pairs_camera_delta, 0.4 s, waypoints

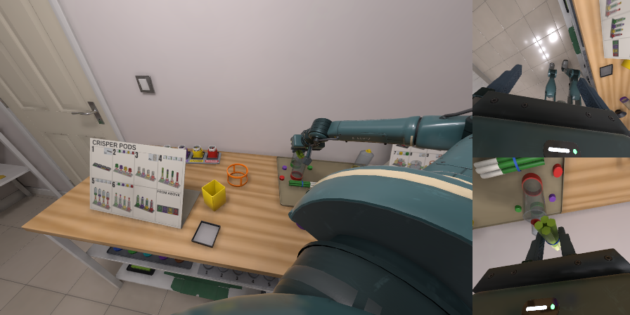R 276 -33 697, 5 25 97, -100 -4 6, 28. L -469 98 184, 0 81 59, 75 -38 53, 110. Base. Head -41 36. Camera 571, 0 -81 -59

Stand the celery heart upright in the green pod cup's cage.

R: position x=-1 y=-1 z=-1 rotation rx=+0.1 ry=+0.1 rz=-0.1 grip=-6 | L: position x=-1 y=+1 z=+0 rotation rx=+0.0 ry=+0.1 rz=-0.1 | base forward=+103 left=+46 turn_left=+8.0 | head pan=-0.1 tilt=+0.0
